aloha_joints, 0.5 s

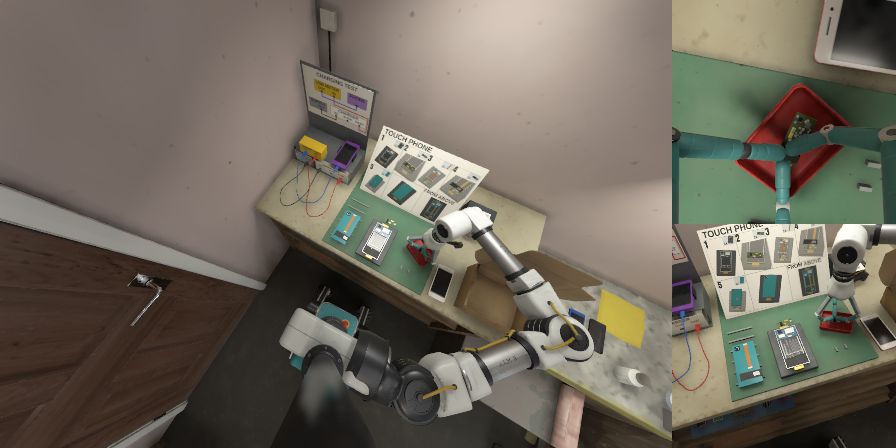R joints 97 53 -96 104 -92 84 74, 512 -193 810, 0 0 -100, -92 39 0, 5, tips 0 -5 166, 9 3 168, -10 5 168. Torso joints 258. Camera 132 17 1756, 32 17 -93, 45 -89 -1
[1.687, 0.917, -1.674, 1.818, -1.604, 1.466, 1.300, 0.03, 0.000, -0.005, 0.166, 0.009, 0.003, 0.168, -0.010, 0.005, 0.168, 0.258]

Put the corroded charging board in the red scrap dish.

[1.665, 0.916, -1.681, 1.815, -1.621, 1.445, 1.320, 0.00, 0.000, -0.006, 0.166, 0.005, 0.003, 0.166, -0.006, 0.004, 0.166, 0.258]
